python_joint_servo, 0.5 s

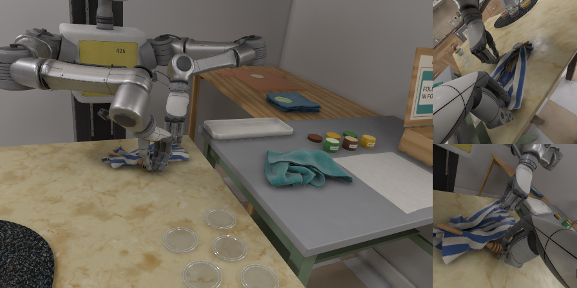R joints 89 33 -71 67 127 -81 -72, 674 -10 778, 0 0 -100, -52 85 0, 1, tips 17 41 134, 25 67 135, 6 50 135, -11 53 131. L joints 88 65 -84 140 62 -68 76, 518 106 781, -12 6 -99, -90 42 14, 20, tips 16 -32 134, 25 -70 136, 7 -67 135, -11 -68 131. Torso joints 466. Base. Camera 1417 -284 1245, -76 48 -44, 48 87 13
right.servo_j([1.553, 0.576, -1.236, 1.174, 2.222, -1.407, -1.248])
right.gripper.move(0.001)
right.move_thumb(0.017, 0.041, 0.134)
right.move_index(0.025, 0.067, 0.135)
right.move_middle(0.006, 0.050, 0.135)
right.move_ring(-0.011, 0.053, 0.131)
left.servo_j([1.528, 1.130, -1.463, 2.440, 1.085, -1.182, 1.329])
left.gripper.move(0.020)
left.move_thumb(0.016, -0.032, 0.134)
left.move_index(0.025, -0.070, 0.136)
left.move_middle(0.007, -0.067, 0.135)
left.move_ring(-0.011, -0.068, 0.131)
torso.move(0.466)
base.move(0.000, 0.000, 0.000)

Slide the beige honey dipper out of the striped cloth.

right.servo_j([1.553, 0.576, -1.236, 1.175, 2.222, -1.407, -1.248])
right.gripper.move(0.000)
right.move_thumb(0.017, 0.046, 0.133)
right.move_index(0.025, 0.063, 0.135)
right.move_middle(0.006, 0.049, 0.134)
left.servo_j([1.586, 1.151, -1.423, 2.441, 1.184, -1.196, 1.303])
left.gripper.move(0.024)
left.move_thumb(0.015, -0.031, 0.134)
left.move_index(0.024, -0.071, 0.135)
left.move_middle(0.007, -0.070, 0.136)
left.move_ring(-0.011, -0.071, 0.132)
